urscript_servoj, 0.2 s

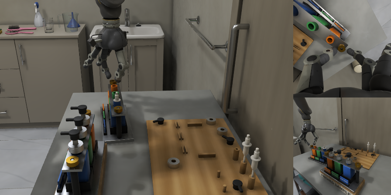R joints -42 35 16 97 -27 59 -102, 395 458 146, -1 -1 -100, -86 52 1, 29, tips 0 -27 176, 30 125 157, 0 25 178, -30 121 160. Torso joints 832. Camera 748 -539 537, -20 89 -42, 98 22 0
servoj([-0.7296, 0.6161, 0.2743, 1.6966, -0.4723, 1.0224, -1.7856])
rq_move(206)
set_thumb([0.000, -0.027, 0.176])
set_index([0.030, 0.125, 0.157])
set_middle([0.000, 0.025, 0.178])
set_ring([-0.030, 0.121, 0.160])
set_torso([0.832])

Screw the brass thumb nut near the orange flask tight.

servoj([-0.7122, 0.6267, 0.2961, 1.6859, -0.4896, 1.0381, -1.8709])
set_ring([-0.030, 0.126, 0.156])
